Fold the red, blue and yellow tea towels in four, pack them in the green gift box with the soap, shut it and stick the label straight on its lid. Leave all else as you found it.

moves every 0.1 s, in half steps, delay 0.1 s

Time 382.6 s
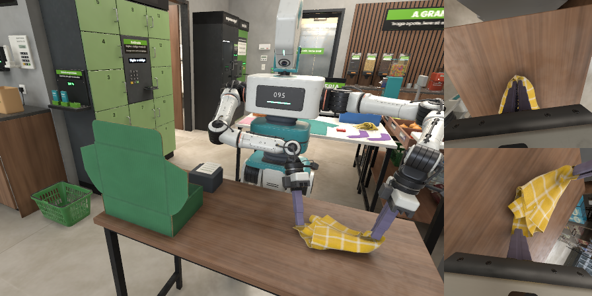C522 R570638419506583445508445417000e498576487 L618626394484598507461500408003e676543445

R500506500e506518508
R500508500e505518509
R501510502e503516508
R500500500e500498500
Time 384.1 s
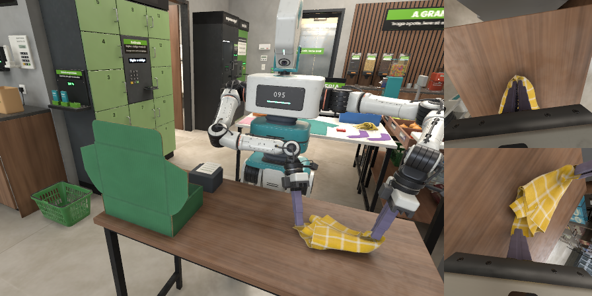C522 R570638420506584446508446416000e498581489 L618626394484598507461500408003e676543445

R491504512
R491504515
R491504517
R489504519e491516515
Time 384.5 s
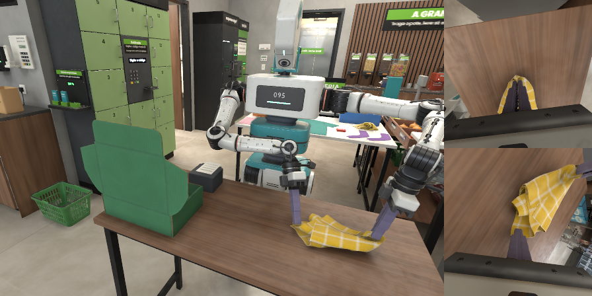C522 R569638423506584446508446417000e496583491 L618626394484598507461500408003e676543445

R490504520e492524519
R489504521e491520517
R488504520
R488504520
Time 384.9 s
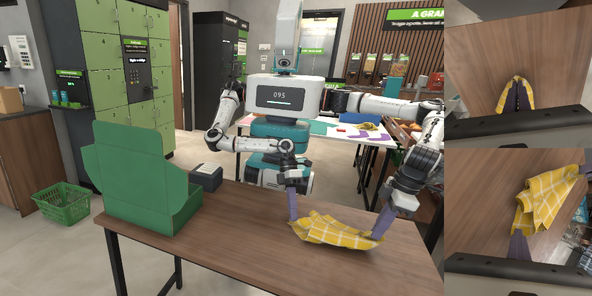C522 R567638427506584446508446417000e494587495 L618626394484598507461500408003e676543445

R487504523
R487504523e489518519
R488504520e494524522
R489504519e495520519
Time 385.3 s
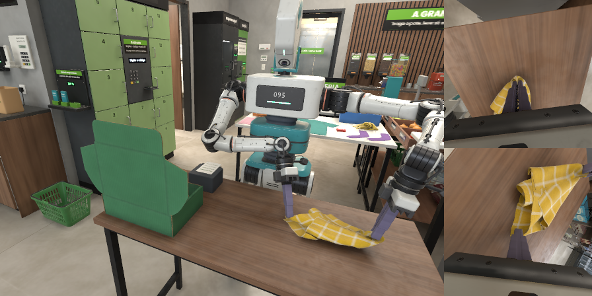C522 R564638431506584446508445417000e492589497 L618626394484598507461500408003e676543445

R491504517
R493504513
R493504508
hold
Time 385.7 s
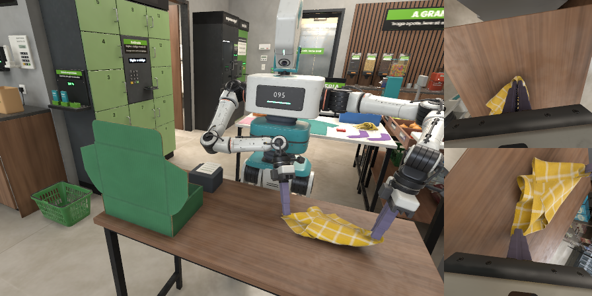C522 R563638434506584446508445417000e490592500 L618626394484598507461500408003e676543445

hold
hold
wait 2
R500500500504492502510
R500496500507482502508
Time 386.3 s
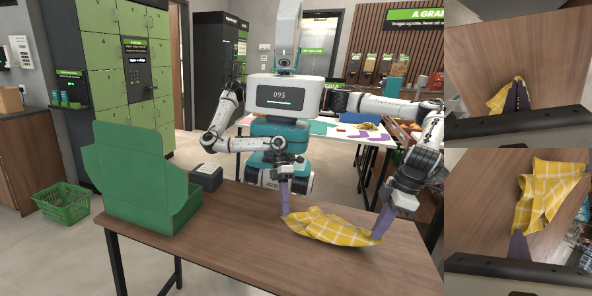C522 R562638434507585447511447416000e490591500 L618626394484598507461500408003e676543445

R500492500507480502500
R500490500507480502510
R500490500508478501500
R499490498510480503510
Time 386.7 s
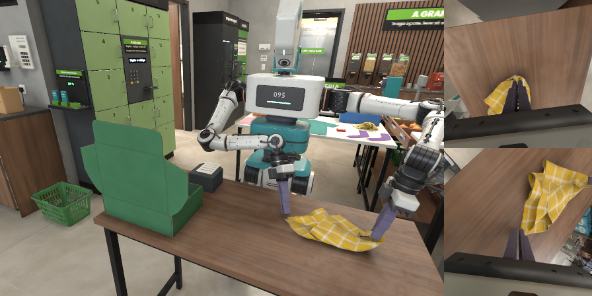C522 R562636435513587453523451416006e487589499 L618626394484599507461500408003e676543445

R496494498514488505500
R495496497521496507506
R493496495525500509500
R493494495525500509506
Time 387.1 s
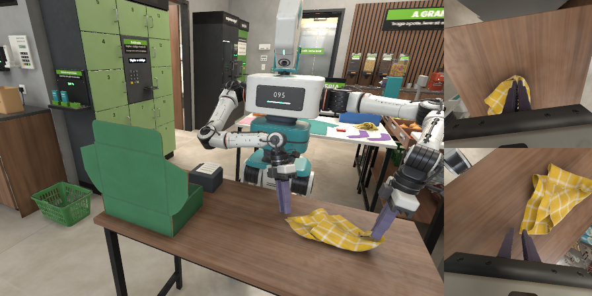C522 R561635434512593465531463413021e488585495 L618626394484599507461500408003e676543445

R493494495525500509500
R493492495522502508506
R492494496522502508500e532470473
R492494496525500509506
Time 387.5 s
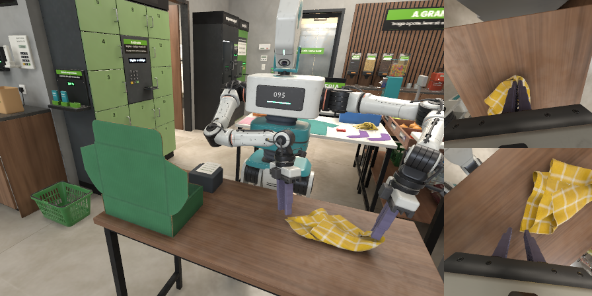C522 R560633433505599485533484407033e497577488 L618626394484599507461500408003e676543445

R492492493525500509500
R493492495522500508500
hold
R498498501503500500500
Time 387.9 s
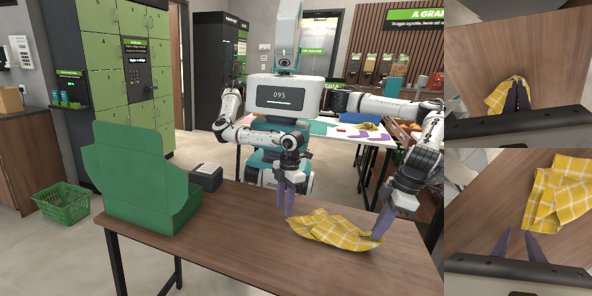C522 R559632432500600500533500406039e505572483 L618626394484599507461500408003e676543445

R498500501500500500500
hold
R500502497
R505506491
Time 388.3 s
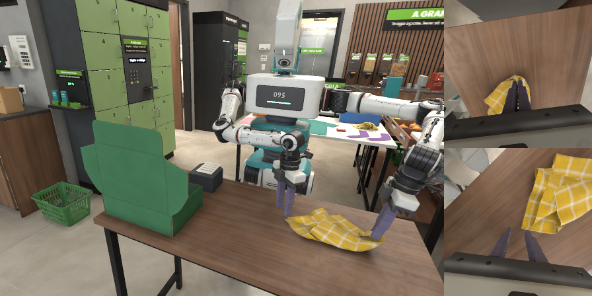C522 R558632432500600500533500406039e504572483 L618626394484599507461500408003e676543445

R512508483500502500500
R515510480498504501500
R514510482
R509512488
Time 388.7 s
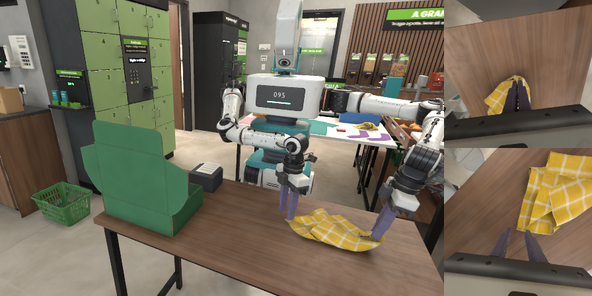C522 R561634428499600500532500405039e510571482 L618626394484599507461500408003e676543445

R502514493
R502516499
R500514500
R500508500
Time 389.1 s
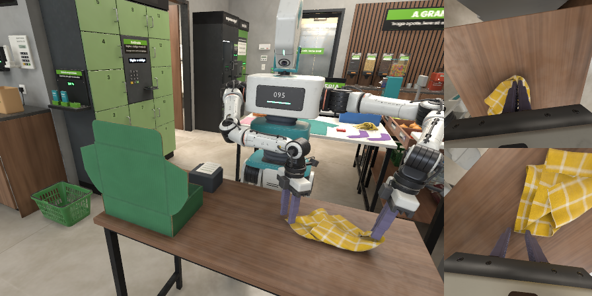C522 R562637427499600500532500405039e511572483 L618626394484599507461500408003e676543445

hold
hold
R497502500502502499500
R494502499
hold
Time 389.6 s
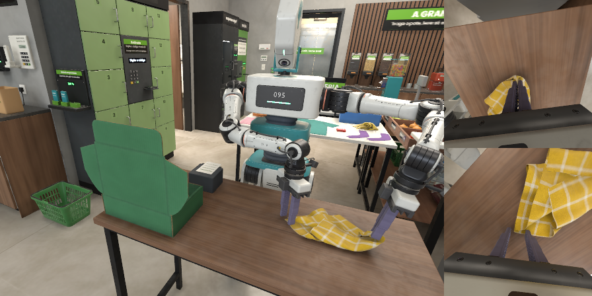C522 R561638427500600500531500405039e511573483 L618626394484599507461500408003e676543445

R499500498
hold
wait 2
R500502500
R500506500
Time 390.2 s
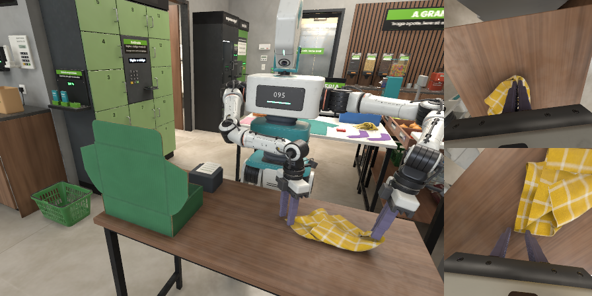C522 R561638427500600500531500405039e511573483 L618626394484599507461500408003e676543445

R500508500
R500506500
R501506502
R501506502
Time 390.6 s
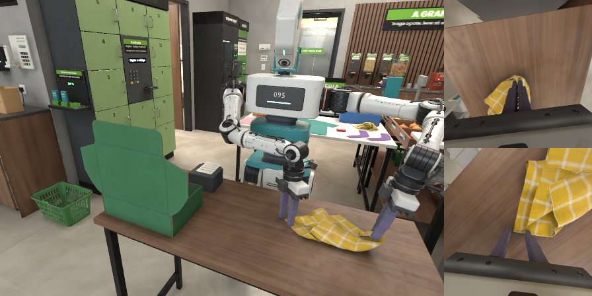C522 R561639427500600500531500405039e511573483 L618626394484599507461500408003e676543445

R501506502
R498506501500500500495
hold
hold
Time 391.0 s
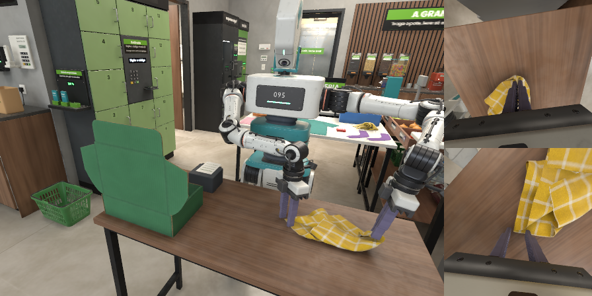C522 R561640427500600499531499405039e511573483 L618626394484599507461500408003e676543445

hold
R500506503502500499494
hold
R498506504503500500494
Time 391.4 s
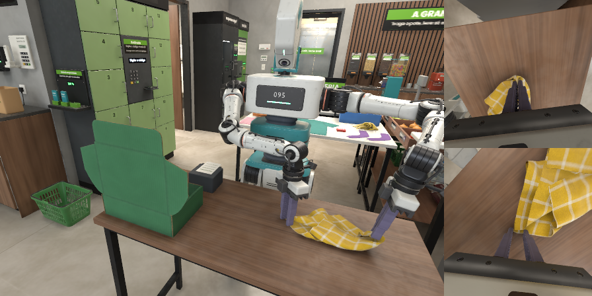C522 R561640427501600499531499405029e510574483 L618626394484599507461500408003e676543445

R498506507
R498506507501500502494
hold
R497506505503500500494
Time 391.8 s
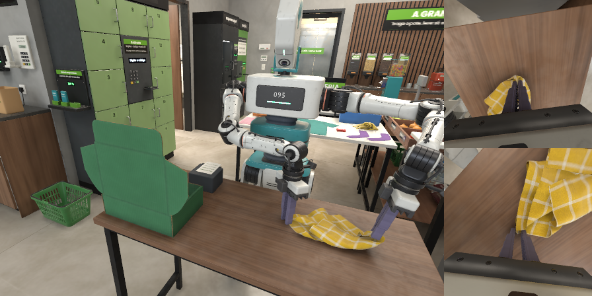C522 R561640427500600499531499405017e510574483 L618626394484599507461500408003e676543445

R495506507
R495506507501500502497
R497508505
R497508505501500502495
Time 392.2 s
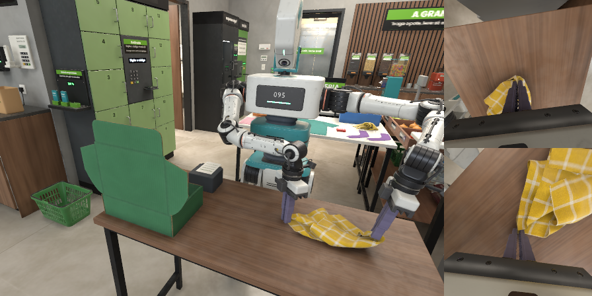C522 R561640428500600499531499405007e509574484 L618626394484599507461500408003e676543445

R496506508
hold
R497508505
R497508505
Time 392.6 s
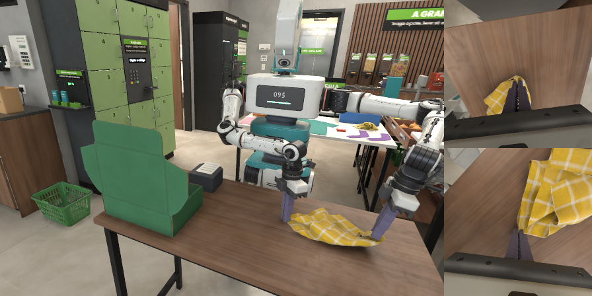C522 R561640429500600499531499405002e509575484 L618626394484598507461500408003e676543445

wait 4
R497506502
hold
hold
hold
R497494502
R492486506503502500500
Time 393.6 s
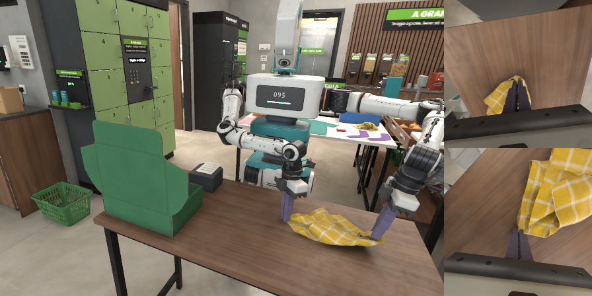C522 R560640429500600499531499405002e509575484 L618626394484599507461500408003e676543445

R491480505
R491478505501502502500
R488476504501506502500
R485474507501512502500
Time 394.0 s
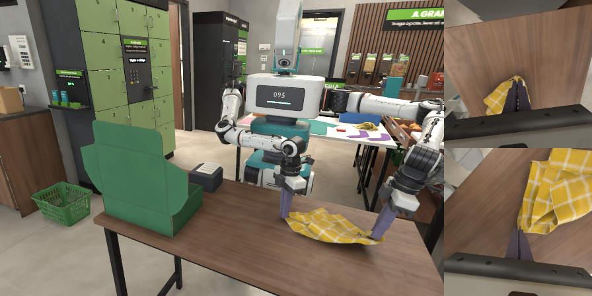C522 R559636430500600500530500405002e507574484 L618626394484598507461500408003e676543445

R483472508500514500500
R483472508500512500500
R483474508503512500500
R483474508503512500500
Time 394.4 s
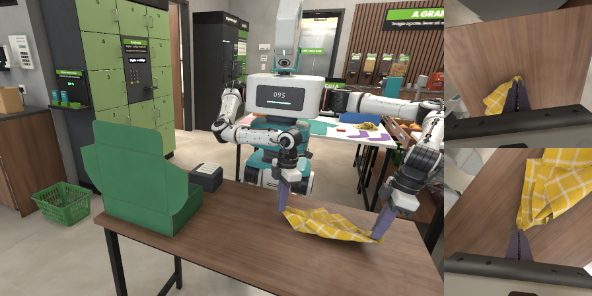C522 R555630432500600500521500402002e503573484 L618626394484598507461500408003e676543445

R483474508500512500500
R483472508500512500500e476480498
R491470505501514502500e482468494
R497468502501514502500e489470493
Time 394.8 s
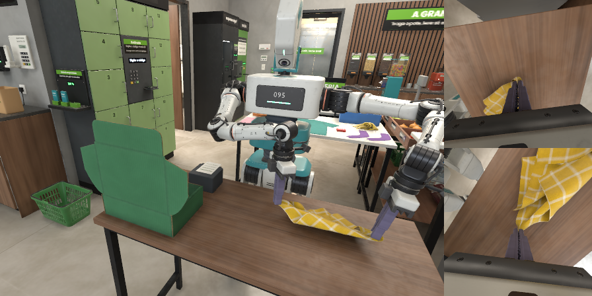C522 R551623433500600501511501401002e498568484 L618626394484598507461500408003e676543445

R501468504501514502500e492472493
R501466504500514500500e491472495
R500466503500512500500e493474495
R498466501500512500500e491466495
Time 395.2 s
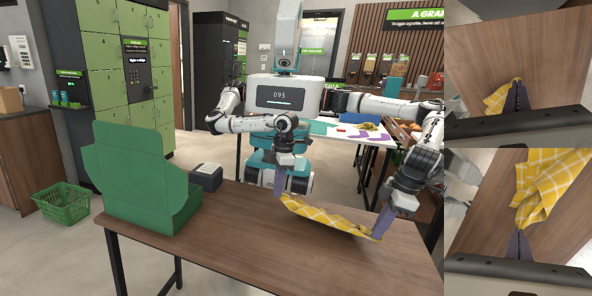C522 R552616434500600501501501400002e497564482 L618626394484598507461500408003e676543445

R500466503503514500500e495464494
R500468503503514500500e498476497
R500482503500508500500e494486499
Re497496500
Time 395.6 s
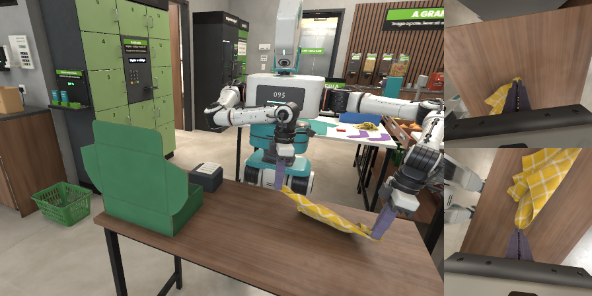C522 R552609434500600501491501400002e496557481 L618626394484598507461500408003e676543445

hold
hold
hold
hold
R490482490498502501500 L495472497498498497500
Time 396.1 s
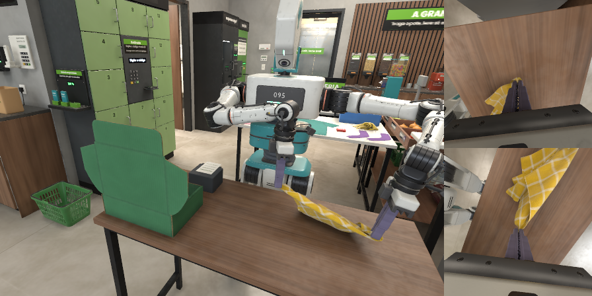C522 R552608435500600501490501400002e495557481 L618626394484598507461500408003e676543445

R480464480497504502500 L489444493495498497500
R474456477494504502500e489462499 L488434491495498497500
R474458477492504503500e484450500 L489438493495498494500
R476460476494506502500 L488436491495498494500
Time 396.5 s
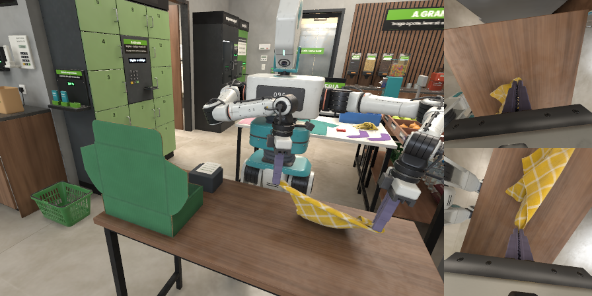C522 R548602431499600498488498401002e494552481 L616616393485599504462498407003e676540445

R476460476494506502500 L488436491496498495500
R476458476494504502500 L489438493496498495500
R474458477494504502500 L489436493495498497500
R475452471492504503500 L488434491492498496500
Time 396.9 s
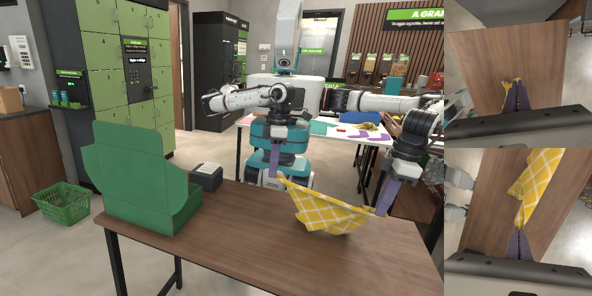C522 R542592425497600493484493401002e492543481 L613600391489599499464496407003e674535443

R474446464491504505500 L487434487492496496500e489474496
R473444463491504505500 L489434486490496497500e485470494
R473444463490506503500 L489434486492496499500e488472497
R476444463488506504500 L489434489492496499500
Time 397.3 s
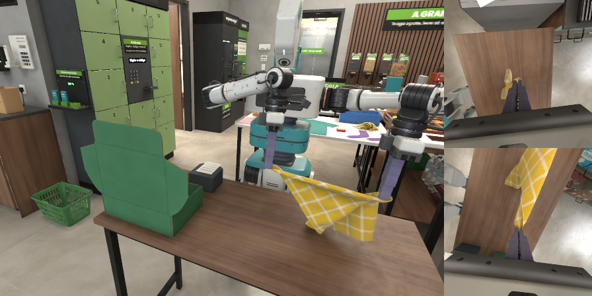C522 R537581418495599488482487402002e494537481 L610587388491599493466490407003e672531442

R475444461489504506500 L487434487490496497500
R473444463491504505500 L489434486490496497500
R473444463488504504500 L489434486490496497500
R475444459485506504500 L488434481490496500500
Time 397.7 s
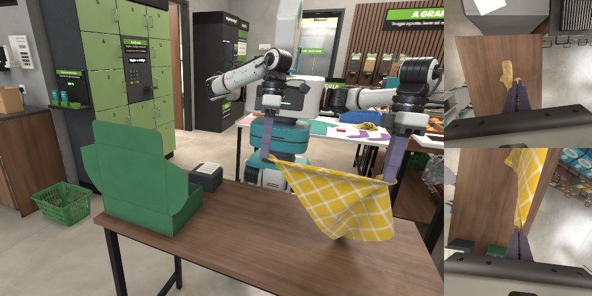C522 R531567409491598480478479405002e498527481 L607570385493599485469484406003e667524441

R476444453485508504500 L486436475488494504500
R477444452485508504500 L485438474486492508500e488474501
R477444452484506505500 L485438474486492508500
R476444453484506505500 L485436474486494508500
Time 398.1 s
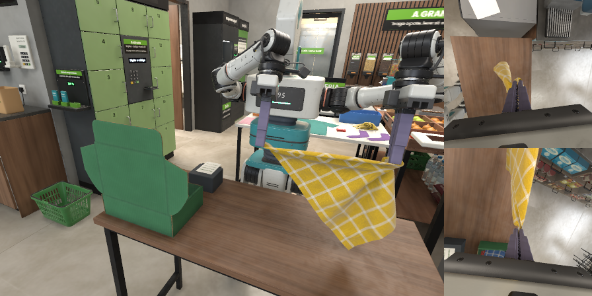C522 R526555399488595471474468409002e506520481 L604556380489596476474474407003e664519441

R478448456484508505500 L486442475488494507500
R487468470 L493464485492496503500
R494488489
hold
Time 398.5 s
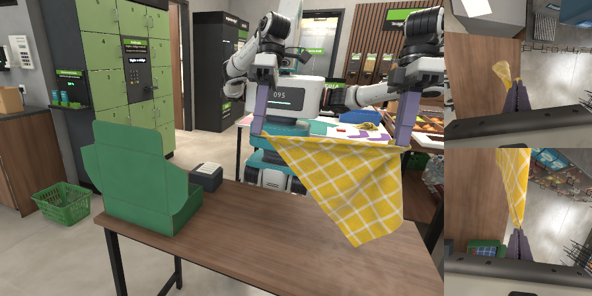C522 R522546392484592464472460413002e513515482 L602546376486594469479467408003e662516440

hold
L500500500
R500502500
hold
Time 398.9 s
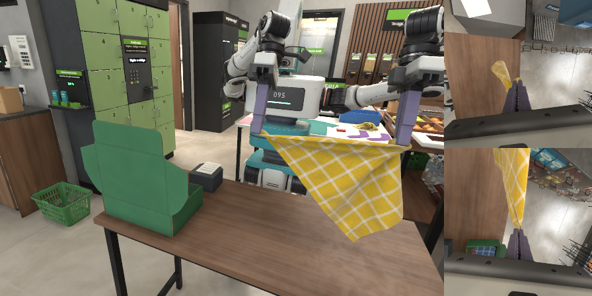C522 R522546392484592463472460413002e513515482 L602546376486594469479466408003e662516441

hold
hold
hold
hold
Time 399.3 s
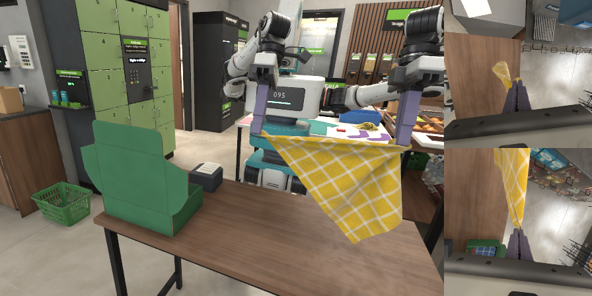C522 R522546392484592463472460413002e514515482 L602546376486594469479466408003e662516440

hold
hold
hold
hold
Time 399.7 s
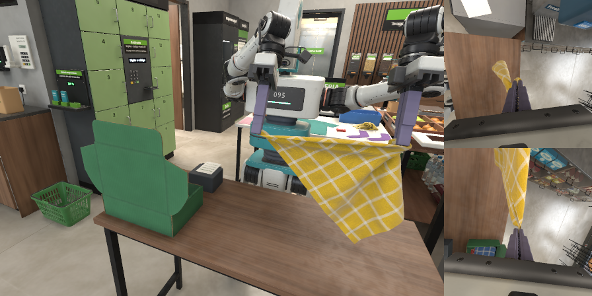C522 R522546392484592463472460413002e514515482 L602546376486594469479466408003e662516440

hold
hold
hold
hold
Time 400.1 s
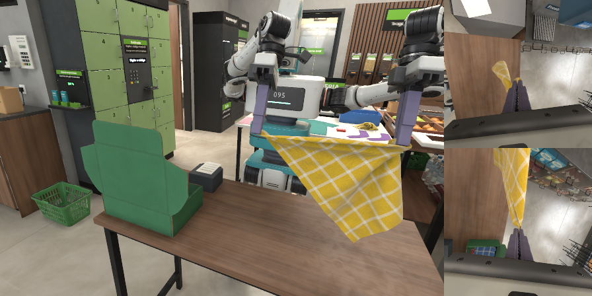C522 R522546392484592463472460413002e514515482 L602546376486594469479466408003e662516440

hold
hold
hold
hold
